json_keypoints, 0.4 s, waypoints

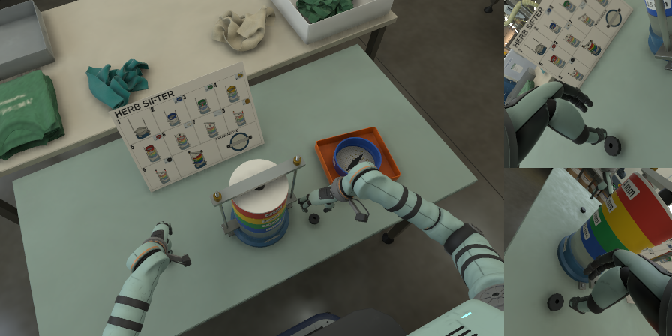R 455 -140 113, 0 0 -100, 52 86 0, 43, tips 13 12 104, 18 67 105, 4 67 105. L 555 272 102, 0 0 -100, -97 24 0, 42, tips 13 -12 105, 18 -66 105, 3 -67 105. Base. Camera 194 154 1062, 43 -18 -89, -43 -90 -3
{"right": {"points": [455.8, -140.3, 232.9, 439.0, -166.6, 112.9, 471.5, -112.9, 112.9], "thumb": [12.8, 11.6, 104.1], "index": [17.8, 66.7, 105.1], "middle": [3.7, 67.1, 104.8]}, "left": {"points": [555.5, 272.6, 221.6, 524.9, 279.9, 101.7, 585.2, 265.0, 101.5], "thumb": [13.0, -11.9, 104.6], "index": [18.1, -66.3, 105.1], "middle": [3.2, -67.0, 105.1]}, "base": [0.0, 0.0, 0.000]}

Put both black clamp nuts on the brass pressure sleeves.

{"right": {"points": [455.7, -150.7, 167.3, 442.1, -179.2, 47.3, 468.4, -122.1, 47.3], "thumb": [12.6, 11.5, 104.1], "index": [18.0, 67.3, 105.4], "middle": [3.8, 67.0, 104.8]}, "left": {"points": [545.0, 306.9, 166.8, 513.9, 309.9, 46.8, 575.8, 305.0, 46.7], "thumb": [13.0, -11.6, 104.6], "index": [18.1, -66.7, 105.1], "middle": [3.2, -67.8, 105.0]}, "base": [-0.1, 0.1, 0.000]}
